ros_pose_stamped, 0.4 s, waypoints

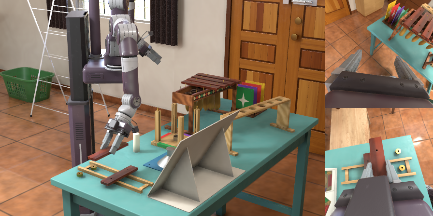R 35 -657 119, -42 -51 -75, -78 63 1, 39. L 266 296 260, 75 -9 -65, -9 -100 3, 94. Base. Camera 181 -2515 926, 4 95 -32, 100 -4 0
right_pose: {position: {x: 0.0349, y: -0.6572, z: 0.1192}, orientation: {x: 0.404, y: -0.843, z: 0.150, w: 0.322}}
right_gripper: {position: 0.0392}
left_pose: {position: {x: 0.2658, y: 0.2956, z: 0.2596}, orientation: {x: 0.908, y: -0.035, z: 0.416, w: 0.035}}
left_gripper: {position: 0.0940}
base: {forward: 0.0000, left: 0.0000, turn_left: 0.000}

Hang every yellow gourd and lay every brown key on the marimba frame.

right_pose: {position: {x: 0.0495, y: -0.6380, z: 0.2155}, orientation: {x: 0.410, y: -0.841, z: 0.150, w: 0.320}}
right_gripper: {position: 0.0303}
left_pose: {position: {x: 0.2657, y: 0.2956, z: 0.2597}, orientation: {x: 0.908, y: -0.035, z: 0.416, w: 0.036}}
base: {forward: -0.0001, left: 0.0001, turn_left: 0.000}
